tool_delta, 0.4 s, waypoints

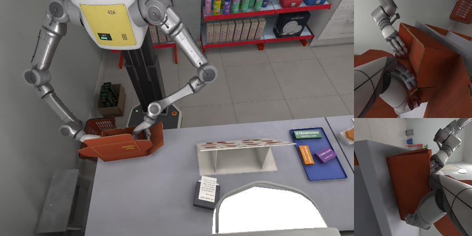R -515 1050 419, 32 66 -68, 94 -15 29, 22, tips 15 31 135, 25 69 135, 6 70 135, -11 70 131. L -274 1027 460, 8 75 -65, 99 0 13, 26, tips 15 -30 133, 24 -72 135, 7 -71 135, -11 -69 131. Base. Camera 1886, -6 85 52, 100 7 0

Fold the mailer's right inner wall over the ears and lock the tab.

R505499503500496498501t500501500i500501500m500500500r500500500 L471513455510531495503t499501501i500498500m499498500r500495500 B500500500
